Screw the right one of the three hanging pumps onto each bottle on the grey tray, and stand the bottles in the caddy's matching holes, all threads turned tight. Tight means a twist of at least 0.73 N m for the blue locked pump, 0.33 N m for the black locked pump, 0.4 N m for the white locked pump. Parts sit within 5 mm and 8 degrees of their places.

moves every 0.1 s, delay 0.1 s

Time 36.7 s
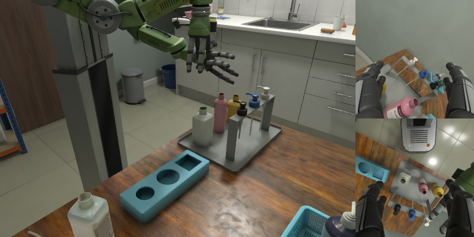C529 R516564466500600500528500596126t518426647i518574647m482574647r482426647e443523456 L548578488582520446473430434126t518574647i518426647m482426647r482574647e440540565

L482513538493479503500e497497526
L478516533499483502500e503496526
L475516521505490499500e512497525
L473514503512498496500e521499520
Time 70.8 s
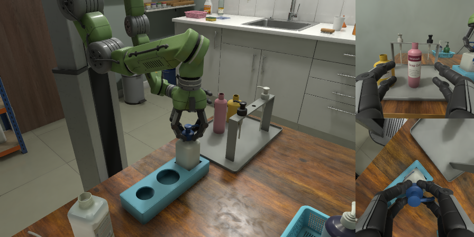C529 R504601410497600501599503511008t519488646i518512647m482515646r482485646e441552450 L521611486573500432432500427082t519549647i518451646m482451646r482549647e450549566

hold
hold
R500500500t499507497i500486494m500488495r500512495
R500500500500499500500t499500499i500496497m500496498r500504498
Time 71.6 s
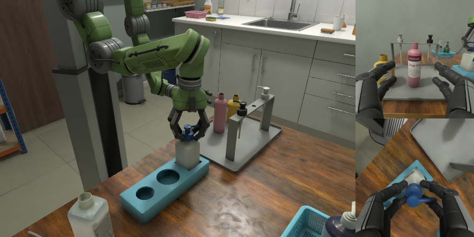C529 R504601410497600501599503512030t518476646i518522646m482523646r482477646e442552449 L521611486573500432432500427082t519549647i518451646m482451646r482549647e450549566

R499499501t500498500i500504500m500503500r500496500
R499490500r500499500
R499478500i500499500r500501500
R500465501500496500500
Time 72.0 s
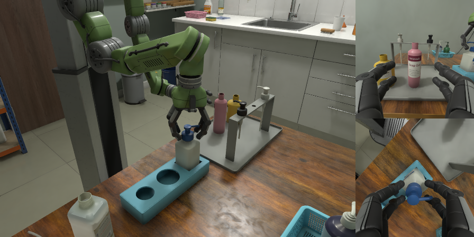C529 R504598410497600501599503512041t518472647i518529646m482528647r482471647e442552449 L521611486573500432432500427082t519549647i518451646m482451646r482549647e450549566

R502456503500491500500
R510458508500481500500
R520470515500470501500
R529483523500458501500
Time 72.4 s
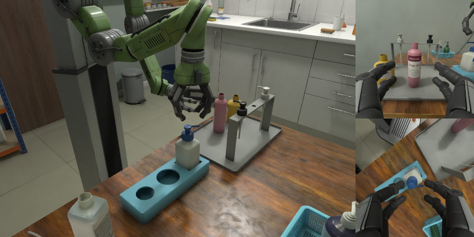C529 R507582412497600500595502531040t518472647i518528647m482528647r482472647e444545448 L521611486573500432432500427082t519549647i518451646m482451646r482549647e450549566

R536493527501448501500
R537498528501444501500
R535499526500443500500
R533499525501443499500
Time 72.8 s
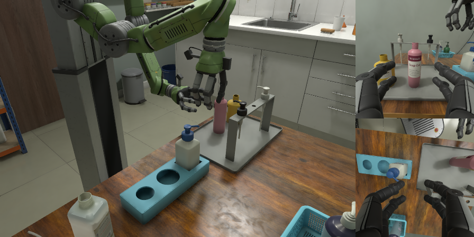C529 R523579424496600498539504592040t518472647i518528647m482528647r482472647e455538448 L521611486573500432432500427082t519549647i518451646m482451646r482549647e450549566

R531499524501442500500
R530499523501442500500
R529499523501442500500
R530498522501443500500
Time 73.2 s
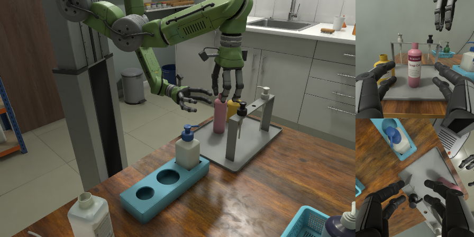C529 R535579433497600497467502594040t518472647i518528647m482528647r482472647e462535449 L521611486573500432432500427082t519549647i518451646m482451646r482549647e450549566

R530498522501443499500
R530498523501443499500
R531499523501443500500
R533499524502443500500 L499499500
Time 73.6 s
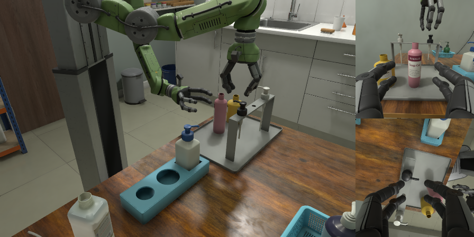C529 R548579442499600496408501540040t518472647i518528647m482528647r482472647e471530451 L521611486573500432432500427082t519549647i518451646m482451646r482549647e450549566

R535499525502443500500
R538499528502444500500
R541501530502446500500e538459511 Le500501500
R537502528501457499500
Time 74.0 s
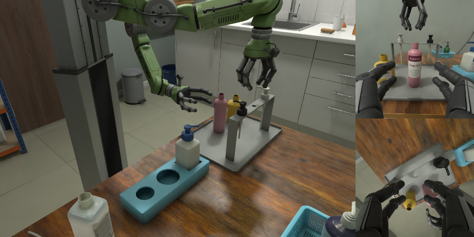C529 R564579453499600499408498460040t518472647i518528647m482528647r482472647e485522454 L521611486573500432432500427082t519549647i518451646m482451646r482549647e450548566

R530502523501472499500
R519504515501486499500
R511501507501495498500
R504501502e504504501
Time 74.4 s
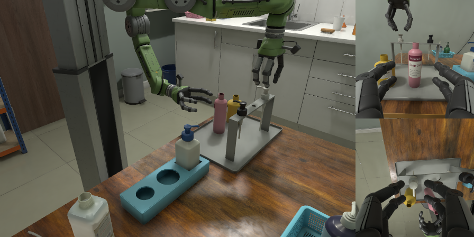C529 R575580462499600499429499430040t518472647i518528647m482528647r482472647e498510458 L521611486573500432432500427082t519549647i518451646m482451646r482549647e450549567

hold
hold
hold
R499500499500500500500
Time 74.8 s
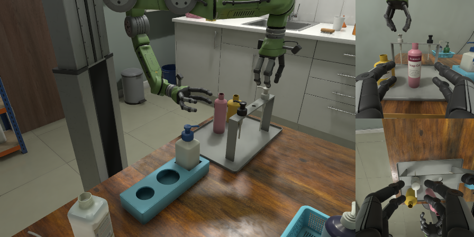C529 R576580462500600500429500430040t518472647i518528647m482528647r482472647e499511458 L521611486573500432432500427082t519549647i518451646m482451646r482549647e449549567

hold
R498501499t500504500i500496500m500496500r500504500 L501500498t500495500i500504500m500504500r500496500
R497509499t500505500i500495500m500495500r500505500 L507500492t500494500i500505500m500505500r500495500
R497517498t500505500i500495500m500495500r500505500 L514499485i500505500m500505500r500495500
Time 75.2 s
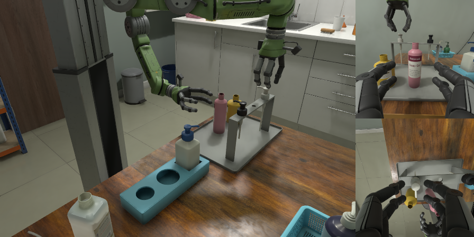C529 R576581462500600500429500429036t518474647i518526647m482526647r482473647e499511458 L522611485573500432432500427078t519546647i518453646m482453646r482547647e449549567

R498522498t500505500i500495500m500495500r500505500 L520499480t500497500i500505500m500505500r500495500
R499522498t500505500i500495500m500495500r500505500 L522500478500501500500t500496500i500505500m500505500r500495500
R499520499t500505500i500495500m500495500r500505500 L522500479t500496500i500505500m500505500r500495500
R498515499t500505500i500495500m500495500r500505500 L520500481t500495500i500505500m500505500r500495500
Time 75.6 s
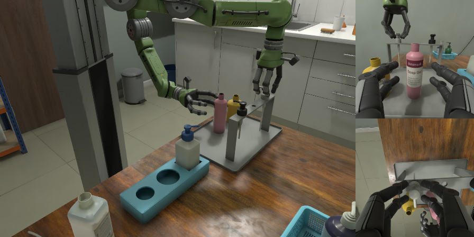C529 R576590462500600500429500430024t518480647i518520647m482520647r482479647e500514458 L530611477572499431431500428066t519541647i518459646m482459646r482541647e453551559

R498507500t500505500i500495500m500495500r500505500 L515499485t500495500i500505500m500505500r500495500
Rt500505500i500495500m500495500r500505500 L510499489t500495500i500505500m500505500r500495500
Rt500505500i500495500m500495500r500505500 L504499494t500495500i500505500m500505500r500495500
Rt500505500i500495500m500495500r500505500 Lt500495500i500505500m500505500r500495500
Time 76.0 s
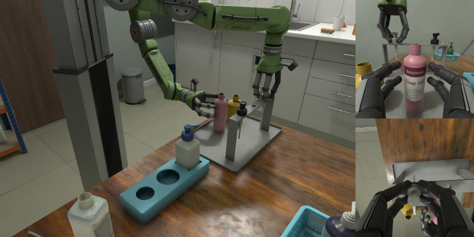C529 R575593462500600500429500430012t518486647i518514647m482514647r482485647e500515458 L537611471572500431431500428055t519535647i518464646m482464646r482536647e458552553

Rt500505500i500495500m500495500r500505500 L499500500t500495500i500505500m500505500r500495500
Rt500505500i500495500m500495500r500505500 Lt500495500i500505500m500505500r500495500
Rt501500500i500495500m500498500r500506500 Lt500498500i500505500m500505500r500495500
Rt500499500i500494500m500500499r500506500 Li500502500m500502500r500498500
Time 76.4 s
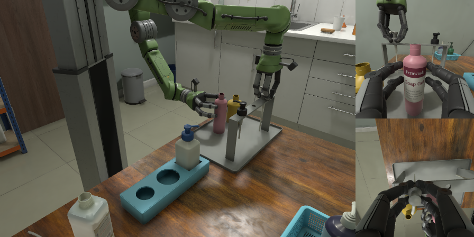C529 R575593462500600500429500430002t518492647i518509647m482510647r482490647e500515458 L537611471572500431431500428046t519530647i518469647m482469647r482531647e458552553

Rt500504498i500496498m500495498r500504498 Lt500485496i500520495m500520495r500480495
Rt500508497i500492496m500490496r500509495 Lt500473491i500535486m500536486r500464486
Lt500467486i500544478m500544478r500455478
hold
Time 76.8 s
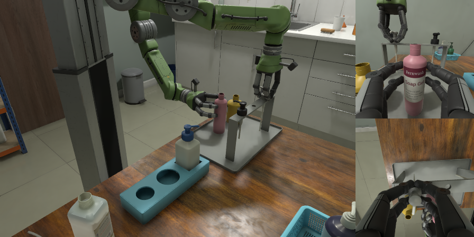C529 R575593462500600500429500430000t519493646i518507646m482508646r482492646e500515458 L537611471572500431431500428042t519529647i518471646m482471646r482529647e458552553

Li500543479m500543479
Rm500492497 Li500542480m500542480
R499496500
R499486500i500494497m500493497r500506497
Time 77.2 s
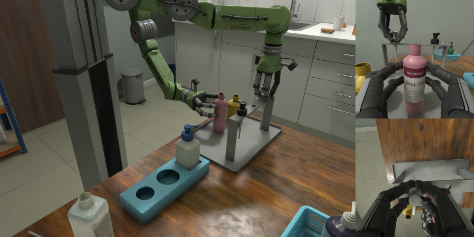C529 R575593462500600500429500430000t519493646i518507646m482508646r482493646e500515458 L537611471572500431431500428041t519528646i518472646m482472646r482529646e458552553

R499474500500499500500t499503499i500495498m500494498r500505498
R499462500500497500500
R498454500500494500500t499504498i500494497
R498446500500487500500t500505498m500492497r500507497
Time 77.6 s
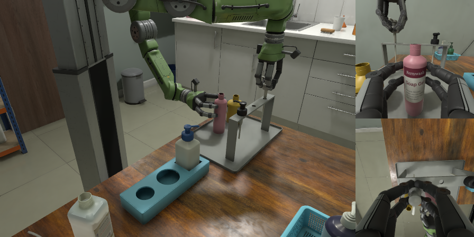C529 R576581462501600500431500427000t519493646i518507646m482508646r482492646e498513458 L537611471572500431431500428041t519528646i518472646m482472646r482529646e458552553

R498444500500481501500t500506498i500493497r500508497e502478500
R498449500500478501500
R495459501500479501500
R486473503500481501500i500492497m500492497e492493501
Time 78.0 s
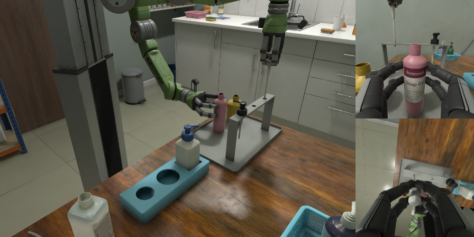C529 R575560462501600500453500412000t519494646i518507646m482508646r482492646e498505458 L537611471572500431431500428041t519528646i518472646m482472646r482529646e458552553

R473486506500482501500e494503501 Le502497497
R458494509500478501500
R448496512500474500500r500508496
R441499513500473500500m500491496
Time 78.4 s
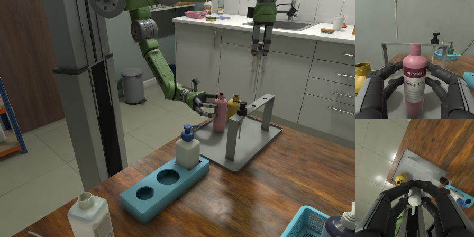C529 R563554465500600500481500402000t519494646i518507646m482508646r482493646e489505459 L537611471572500431431500428041t519528646i518472646m482472646r482529646e459552552

R444499512500476501500e452512502
R453502510500483501500e462514501
R465504508500490501500e472513500
R478504506500495502500e484509500 Le501499500
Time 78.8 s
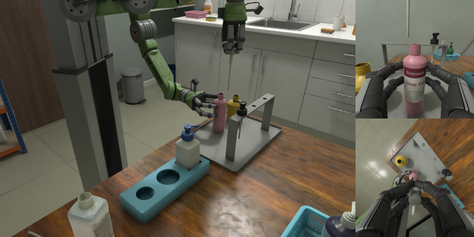C529 R542554470501600500511500401000t519494646i518507646m482507646r482493646e469511459 L536611471572500431431500428041t519528646i518472646m482472646r482529646e459552552

R488503503e493506500
R495501501t499504498i500494497m500494498r500506498
hold
hold
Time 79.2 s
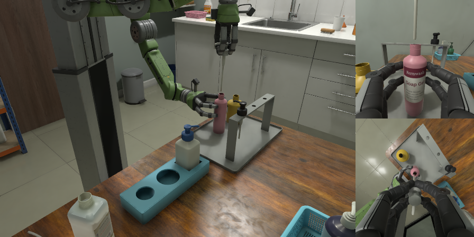C529 R538555471500600500513500401000t519494646i518507646m482508646r482492646e464514459 L537611471572500431431500428041t519528646i518472646m482472646r482529646e459552552

Ri500494498
hold
R499500500
hold
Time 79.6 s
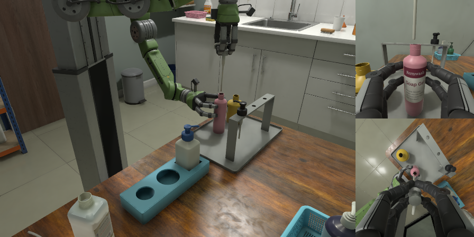C529 R537555471499600500513500401000t519494646i518507647m482508647r482492647e464513459 L536611471572500431431500428041t519528646i518472646m482472646r482529646e459552552

R498500500
hold
hold
R499504500497500499500 Le503495495
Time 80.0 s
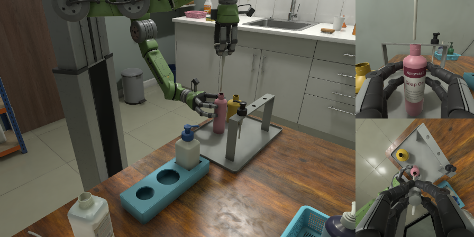C529 R537555471499600500513500401000t519494646i518507647m482508647r482492647e464513459 L537611471572500431431500428041t519528646i518472646m482472646r482529646e459552552

R498511500495500498500
R498522500496499498500
R498531500499498499500
R499536500500497500500
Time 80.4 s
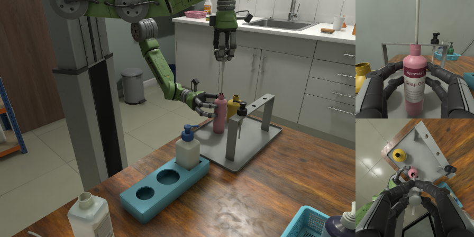C529 R537562470501600495514495401000t519494646i518507647m482508647r482492647e463516460 L537611471572500431431500428041t519528646i518472646m482472646r482529646e460551551

R499539500500496500500
R499539500500496499500
R499536500500496499500t499505498i500493497m500492497r500507497
R498531500500497500500i500492497r500508497 Lt500467486i500544479m500544479r500455478
